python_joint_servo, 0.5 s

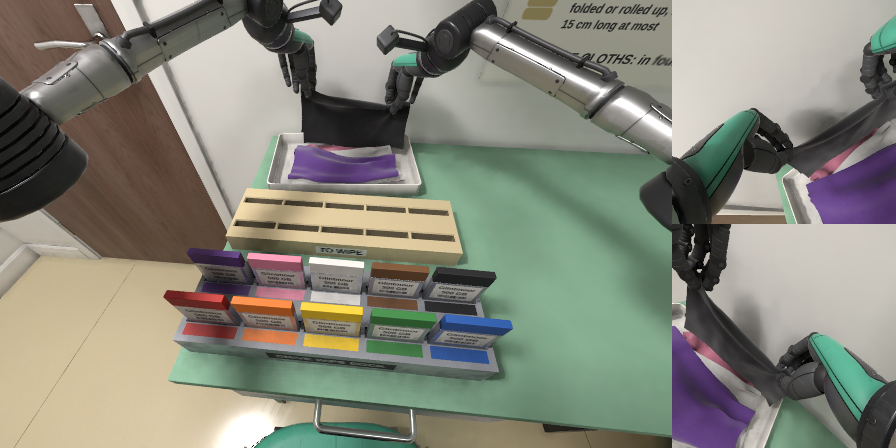R joints 96 29 -76 65 63 -55 31, 748 -126 928, 13 10 -99, 98 16 15, 0, tips 16 43 122, 21 57 125, 4 56 124, -12 61 121, -27 55 109. L joints 102 17 -80 53 66 -56 31, 762 59 960, 13 -10 -99, -97 18 -14, 0, tips 15 -41 124, 21 -55 126, 4 -55 125, -13 -49 121, -28 -51 109. Torso joints 177. Base. Head 0 38. Camera 176 -1 1216, 64 0 -77, 0 -100 0
right.servo_j([1.673, 0.514, -1.329, 1.143, 1.098, -0.954, 0.542])
right.gripper.move(0.000)
right.move_thumb(0.016, 0.043, 0.122)
right.move_index(0.021, 0.057, 0.125)
right.move_middle(0.004, 0.056, 0.124)
right.move_ring(-0.012, 0.061, 0.121)
right.move_little(-0.027, 0.055, 0.109)
left.servo_j([1.782, 0.296, -1.392, 0.931, 1.153, -0.980, 0.539])
left.gripper.move(0.000)
left.move_thumb(0.015, -0.041, 0.124)
left.move_index(0.021, -0.055, 0.126)
left.move_middle(0.004, -0.055, 0.125)
left.move_ring(-0.013, -0.049, 0.121)
left.move_little(-0.028, -0.051, 0.109)
torso.move(0.177)
base.move(0.000, 0.000, 0.000)
head.move(0.000, 0.665)

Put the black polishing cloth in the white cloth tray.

right.servo_j([1.637, 0.604, -1.336, 1.310, 1.049, -0.967, 0.634])
right.move_thumb(0.017, 0.052, 0.118)
right.move_index(0.021, 0.049, 0.122)
right.move_middle(0.004, 0.055, 0.123)
right.move_ring(-0.012, 0.062, 0.121)
left.servo_j([1.762, 0.407, -1.438, 1.157, 1.095, -0.986, 0.687])
left.move_thumb(0.015, -0.045, 0.123)
left.move_index(0.021, -0.051, 0.125)
left.move_middle(0.004, -0.054, 0.125)
torso.move(0.178)
